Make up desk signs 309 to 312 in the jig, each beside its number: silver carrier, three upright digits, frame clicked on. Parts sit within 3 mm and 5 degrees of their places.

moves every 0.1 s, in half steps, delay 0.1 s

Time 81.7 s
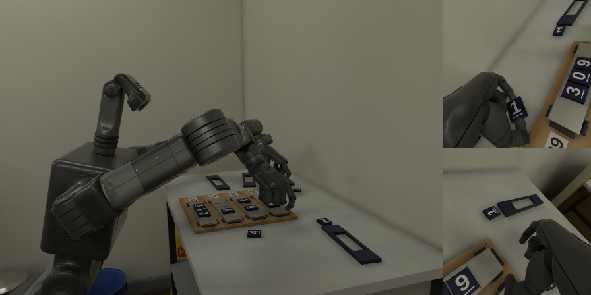C510 R537588480509599510572501430038t515511614i515583614m507543574r490540566l478539559e490527422 L540589541492598481406499535019t517477607i517431608m506455562r490458557l478458551e458560602

R604500406492422505500 L419496391500444500500
R606502404490420503500 L413500384500442500500
R604510406490422501500 L419502391498444500500e554460443
R598518410490426499500 L430508403498450500500e560462432
R581524427492438498500 L448512429498462502500e552472435
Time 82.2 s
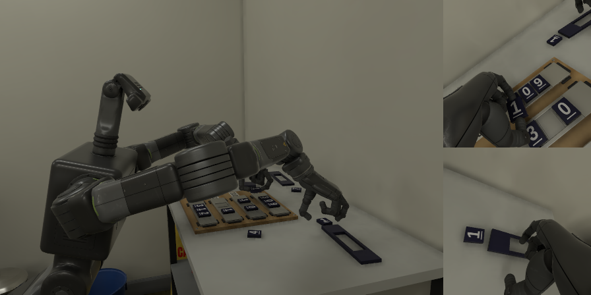C510 R563589456499600504600502492038t515511614i515583614m507543574r490540566l478539559e489537396 L520589514503598480401500488019t517477607i517431608m506455562r490458557l478458551e463551596

R551520455494460496500 L469510458500476502500
R523514479498480498500 L483506481500488500500
R506506496
hold
R498498502 L498498502
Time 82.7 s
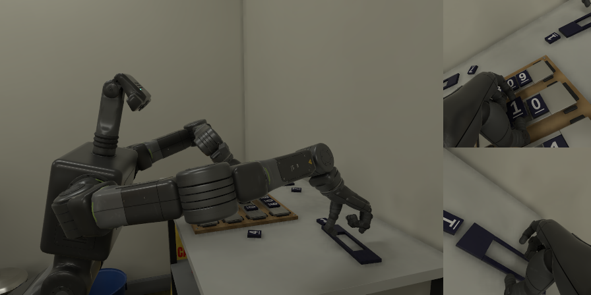C510 R573594447499600500599501517038t515511614i515583614m507543574r490540566l478539559e489545391 L515591506506598480404501473019t517477607i517431608m506455562r490458557l478458551e471547586

hold
hold
hold
R498498502
R498498504 L498500502
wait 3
